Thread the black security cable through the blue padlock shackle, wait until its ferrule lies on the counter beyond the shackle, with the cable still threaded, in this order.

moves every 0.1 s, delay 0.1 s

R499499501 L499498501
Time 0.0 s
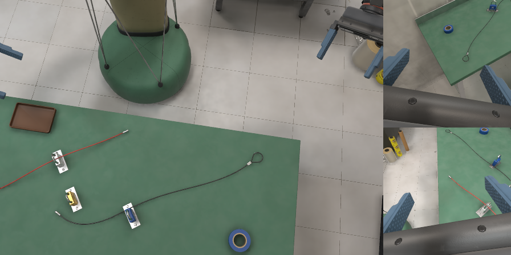C573 R392694339586548481489480402110e286765401 L591684341457546422432539561110e619752467

Re494494502
Re482483507
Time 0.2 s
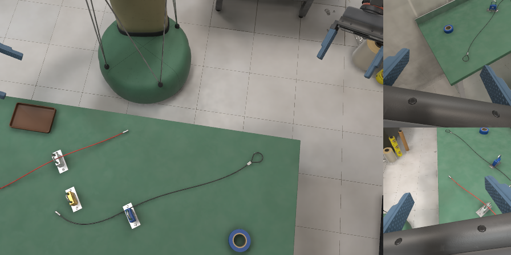C573 R392694339586548481490481402110e286765401 L591684341457546423432539562110e619752467

Re474476511
Re474473512
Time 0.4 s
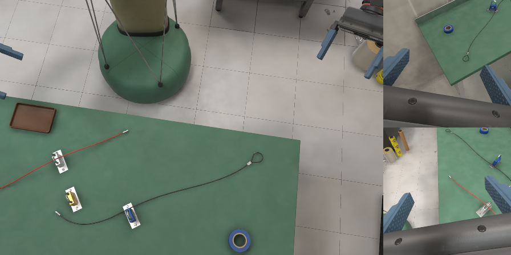C573 R392694339585548481489481402110e282762403 L591684341457546423432539562110e620751467

Re476472511 L499498502
Re478473511
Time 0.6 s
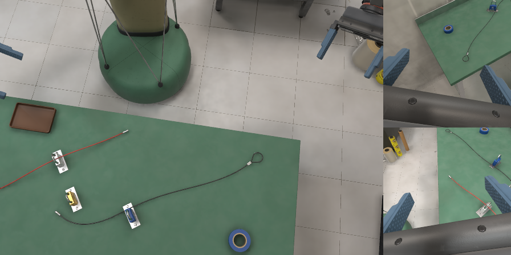C573 R392694339585549481490481402110e276756406 L591683341457546422432539562110e620752467

Re479472510
Re480472510
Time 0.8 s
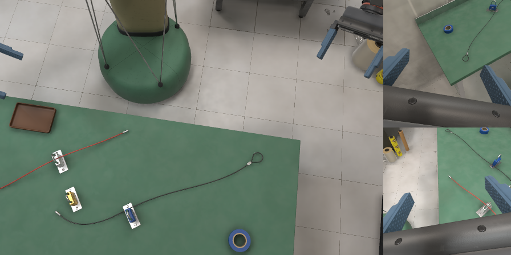C573 R392694339585549481489481402110e271750409 L591684341457546423432539562110e619752468

Re483473509
Re489481506
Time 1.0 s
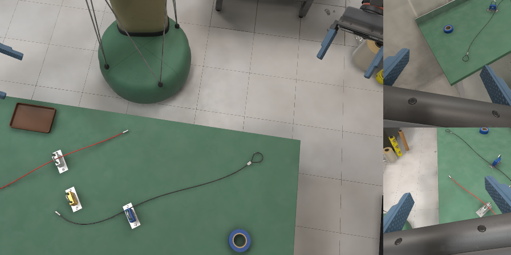C573 R392694339585549481489481402110e266744411 L591684341457546423432539562110e620752467

hold
hold
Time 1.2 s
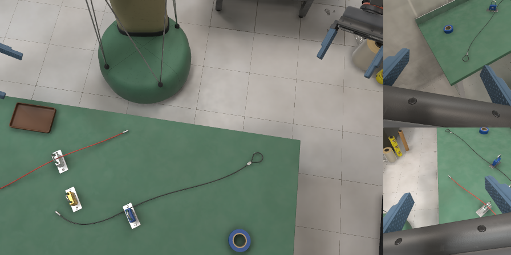C573 R392694339585548481489481402110e263739413 L591684341457546423432539562110e619752467

hold
hold
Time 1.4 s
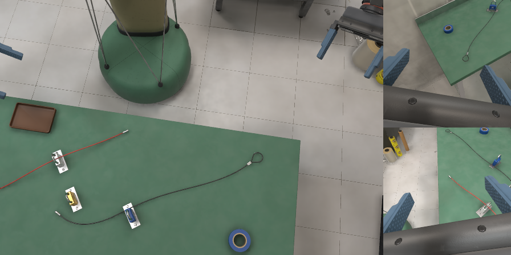C573 R392694339585548481489481402110e262738413 L591684341457546423432539562110e619752467

hold
R500499500502502500460 L491500498500501499460
R500501497506504500500 L482502494501503499460
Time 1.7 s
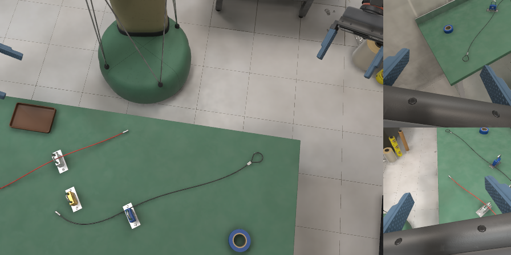C573 R392694339585548481489481402110e262738413 L591684341457546423432539562110e619752467

R501502494510506500500 L471505488502504498460
R502503491513508501500 L462507484503506497471
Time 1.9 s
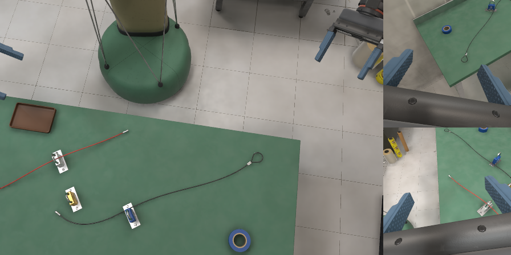C573 R392694339585549481487485402109e263738413 L587684339455547424433539563089e620750467

R503503490515510501500 L454508481504507497500
R503503490516510500500 L452509481504507497500
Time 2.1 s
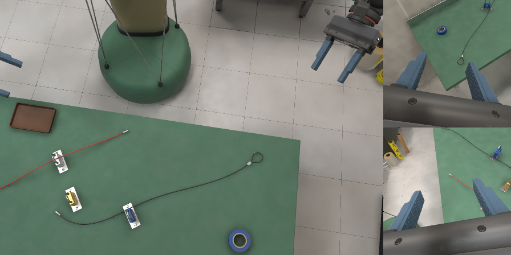C573 R393695337583552481481494402070e263737411 L580686336453550427437539567060e622746466

R502504490516510500500 L452509481503507497500
R502504490515511501500 L453509482503507497500
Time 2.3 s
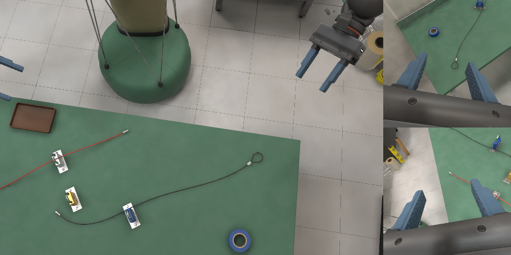C573 R393696334582554481474505404070e264735408 L570689331451553431441538571060e624738464

R501502493511508501500 L466506487503505498500e511449493
R501500497507505501500 L478503493502504498500e509457499
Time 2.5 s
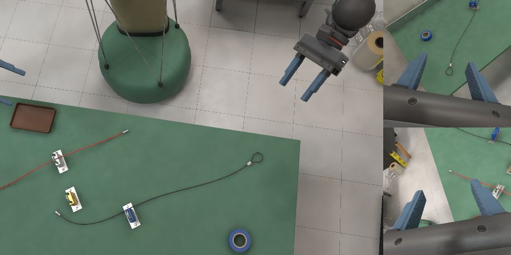C573 R394698332580557481466516407070e265734406 L560691327449556435446538575060e627728462

R501501498505504500500 L484502496501503499500e507458501
R500500498504504500500 L486502496e504471498
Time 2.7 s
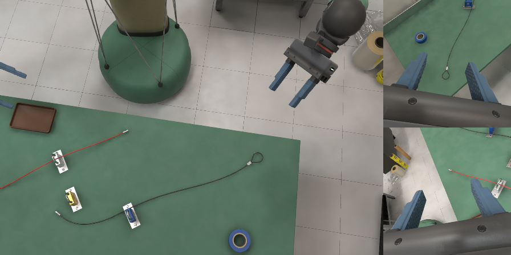C573 R395698330579558481463521410070e266733404 L555692324448558437448537577060e629719461

R499500498504504500500 L487502496500502499500e499493487
R500500498505503500500 L486502496501503499500e495514476
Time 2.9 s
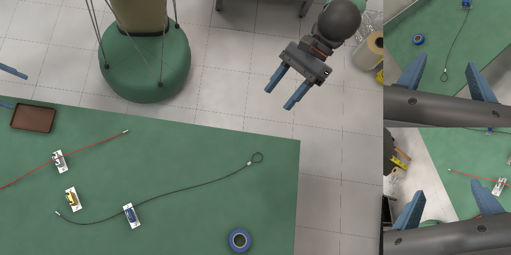C573 R395698330578559481460524412070e266733404 L552693323447558438449537578060e630711462

R501502496506504500500 L482503494502503499500e490535464
R501502494508506501500 L474505490502504499500e484545451
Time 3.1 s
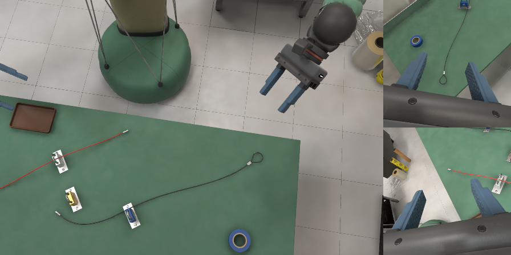C573 R395699329578560481458527414070e266732403 L549694322447559440452537579060e630712458

R501503493510508501500 L467506487502505498500e479541443
R501503493511510501500 L461507484503506497500
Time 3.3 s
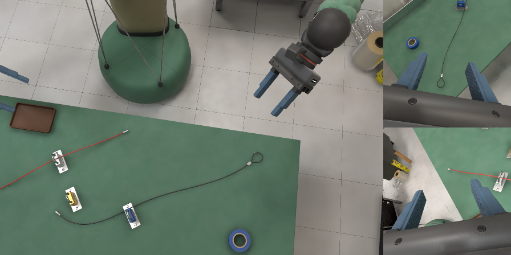C573 R396699328577561481454532417070e267732402 L544695320445561442454536581060e627721450

R502504492513512501500 L456508483503506497500
R502505491514513501500 L452509482503507496500
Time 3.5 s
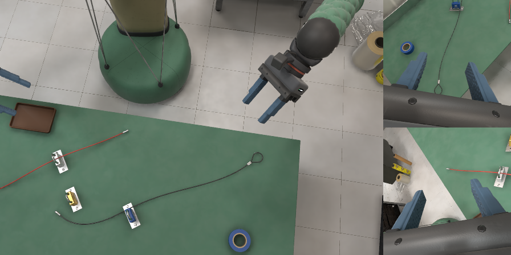C573 R396700326575563481448538423070e268731400 L537697316444563446458535584060e623727438

R502504490514513501500 L452510481503507496500
R503505490514513500500 L452510480504507497500
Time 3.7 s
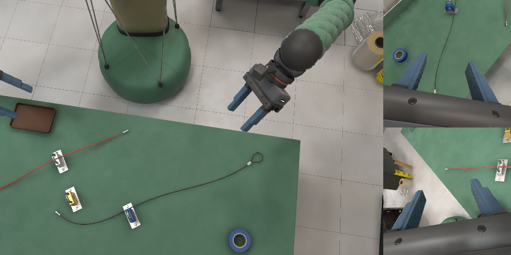C573 R397702324573566481441546433070e269729398 L527700312443566451464534587060e617732426

R503505491514513501500 L452511480504508497500
R502505491513513501500 L454510481503508497500
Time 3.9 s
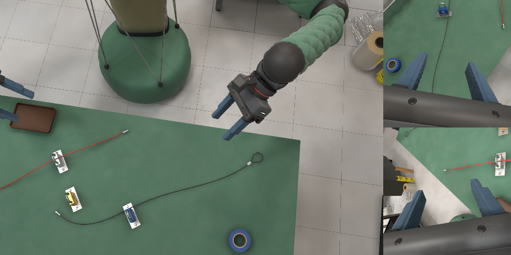C573 R398703321571568481435552445070e271728396 L516702307442569456469532590060e610735415

R502504491513514501500 L454510481504507497500
R503505491513514501500 L453510481504507497500
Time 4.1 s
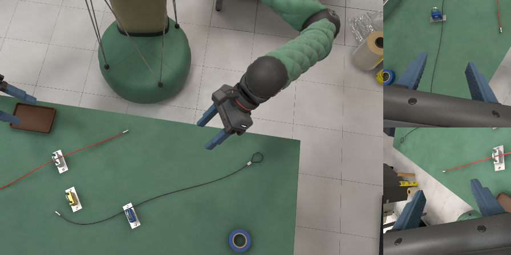C573 R398704319568571482430557456070e272727393 L507705303441571461475530592060e604737405

R503506491513514501500 L453511481503507497500
R503507491513515501500 L452512480503507496500
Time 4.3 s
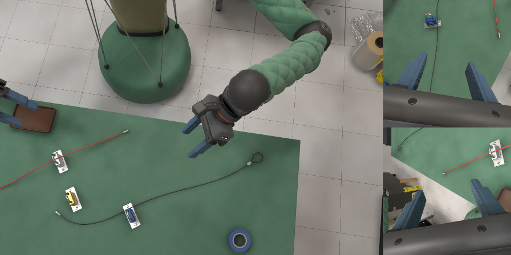C573 R399706317566573482426560470070e274726391 L497707298441574467481527594060e596738395

R502506491512515501500 L455511481504507496500
R503506491512515501500 L454510481504507497500
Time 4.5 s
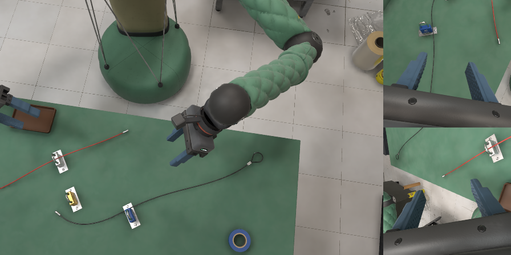C573 R399708314563575482423561484070e275726389 L486710294442576472487525596060e588739386

R503506491512515501500 L454511481503507497500e461496465
R503506492511515502500 L455512481503507497500e463491467
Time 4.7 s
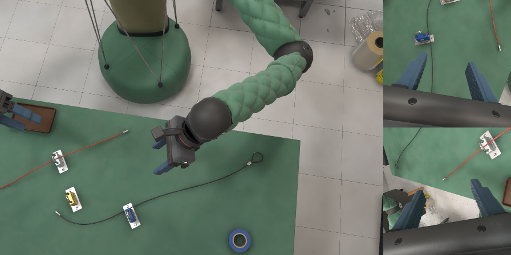C573 R400709312561577482421562499070e276725387 L477713289442578478493522597060e580739379

R503506492511515502500 L455512481504507497500e460492468
R504506492511516501500 L454512480504507497500
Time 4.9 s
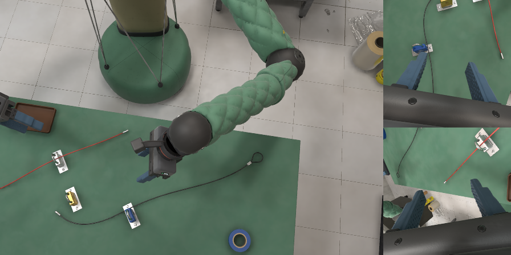C573 R401711310558579483421560512070e278724386 L467716285443580483498520598060e573737372

R503507491511516501500 L455513480503507497500
R503507492511516502500 L456513481503507497500
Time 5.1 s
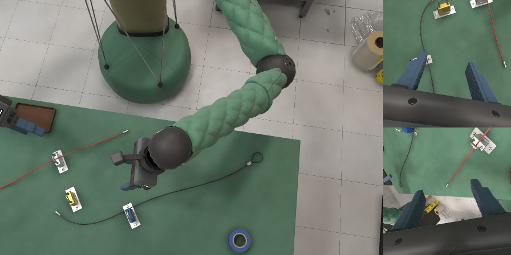C573 R401713308555581483423558527070e279724384 L457719280444582489504516599060e564735365

R504508492511516502500 L456513481503507497500
R504508493510517502500 L455514481503507497500
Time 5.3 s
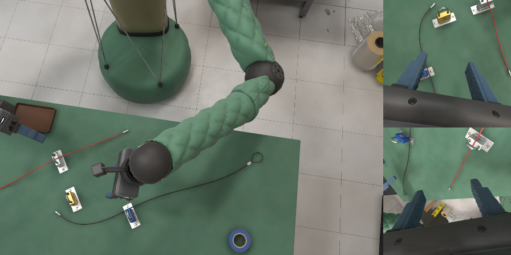C573 R402715306553583483426554540070e281723382 L448722276446584494510514599060e555735360

R503508493509517501500 L456515481503507496500
R503508493509516501500 L458515481503507496500
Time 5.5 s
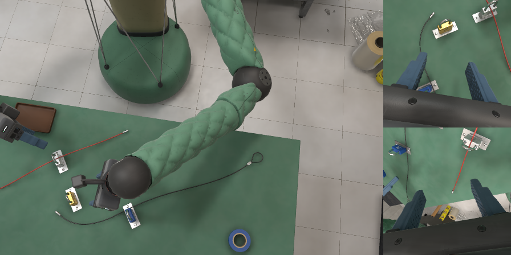C573 R402717304549585484432550553070e283723380 L437725272447585499516511598060e544733355

R503508493509517502500 L457517481504507497500
R504508493509517502500 L459518482504507497500e445489484
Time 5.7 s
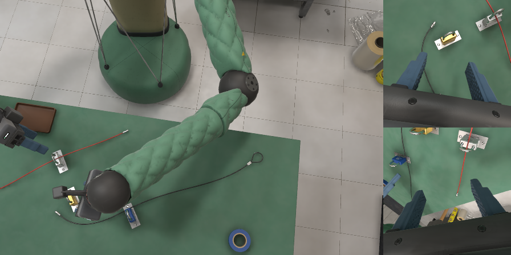C573 R403719302547587484438546564070e284723379 L428729267450587504521507597060e534731351

R504508494508516502500 L462517483503507497500e448486487
R503506495507513501500 L469513486502505498500
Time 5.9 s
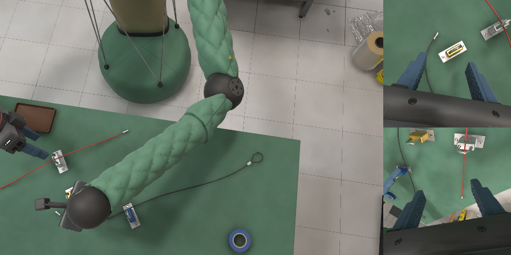C573 R403721300544588484447540575070e286722377 L419733263452587510527503596060e523729347

R502503497505509501500 L479509491501503498500
R502501499503505501500 L490504496500502499500
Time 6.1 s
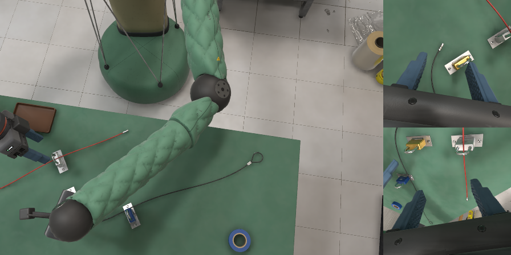C573 R403723299541590485454535582070e287722376 L411737260455588514531501595060e514726345

L497500499
hold
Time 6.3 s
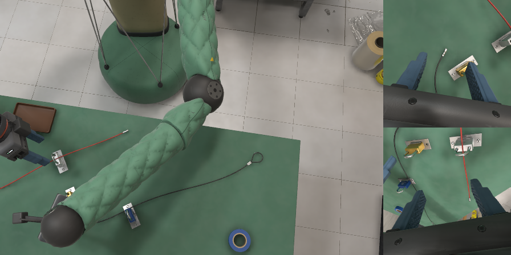C573 R404724298540590485458533585070e288722375 L409738259456588516533500595060e510725344

hold
hold
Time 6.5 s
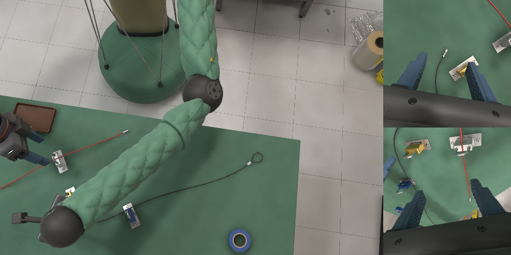C573 R404724298540590485458532585070e288722375 L409738258456588515533500594060e510725344

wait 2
R502497502 L502497502
R503497503 L503497502
